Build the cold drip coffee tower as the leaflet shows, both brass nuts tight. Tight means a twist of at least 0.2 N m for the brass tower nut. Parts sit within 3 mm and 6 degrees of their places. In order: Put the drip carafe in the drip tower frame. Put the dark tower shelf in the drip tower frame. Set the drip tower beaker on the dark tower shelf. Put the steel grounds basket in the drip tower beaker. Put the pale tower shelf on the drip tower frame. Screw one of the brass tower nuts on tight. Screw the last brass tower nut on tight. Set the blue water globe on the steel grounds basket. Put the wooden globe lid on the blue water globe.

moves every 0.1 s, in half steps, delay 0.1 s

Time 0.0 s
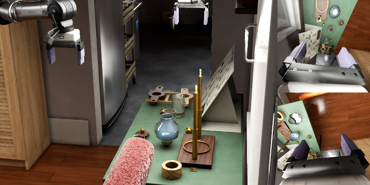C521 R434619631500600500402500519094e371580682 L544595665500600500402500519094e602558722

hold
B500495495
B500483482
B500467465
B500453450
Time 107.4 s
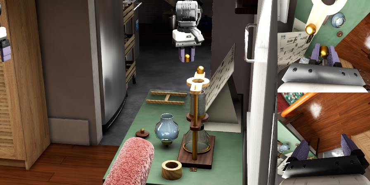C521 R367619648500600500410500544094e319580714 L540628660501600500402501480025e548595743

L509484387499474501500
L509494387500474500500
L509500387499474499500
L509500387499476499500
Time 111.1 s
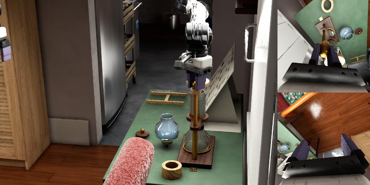C521 R367619648500600500410500544094e319580714 L544638613500600500445500583025e547578693

L496498501500612500500
L496498501500612500500
L496498501500612500500
L494498503500612500500
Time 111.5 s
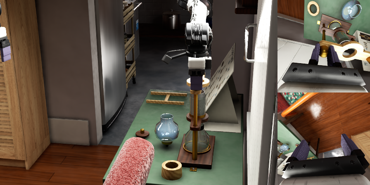C521 R367619648500600500410500544094e319580714 L544638613501600500520500598025e548574693

L494498503500614500500
L496498504500614500500
L496498504500614500500
L496498504503606500500
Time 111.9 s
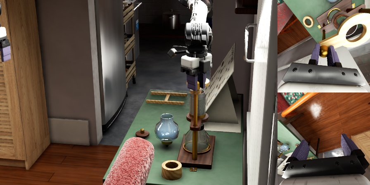C521 R367619648500600500410500544094e319580714 L544638612501600499584500554025e549571692

L496498504503568500500
L496498504500528500500
hold
hold
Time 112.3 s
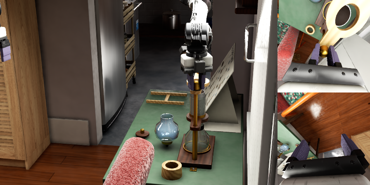C521 R367619648500600500410500544094e319580714 L544638612500600499599500516025e549570692

L499500501500500500500
hold
hold
hold
L500500500
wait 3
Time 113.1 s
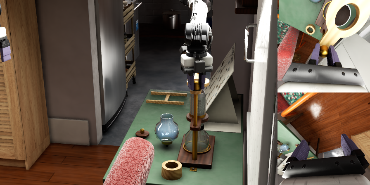C521 R367619648500600500410500544094e319580714 L544638612500600499599500516025e549570691

L500500500500500500510
hold
hold
hold
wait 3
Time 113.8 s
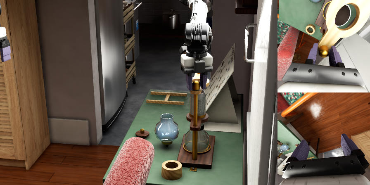C521 R367619648500600500410500544094e319580714 L544638612500600499599500516035e549570691

L499500501501470501500
L499498504501426501500
L499498504501396499500
L499498501501386499500
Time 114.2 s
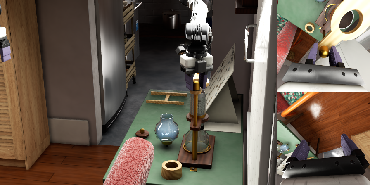C521 R367619648500600500410500544094e319580714 L544638613500600499592500538035e549570692

L497500500500384500500
L500500500500384500500
L500502500500386500500
L500500500500384500500
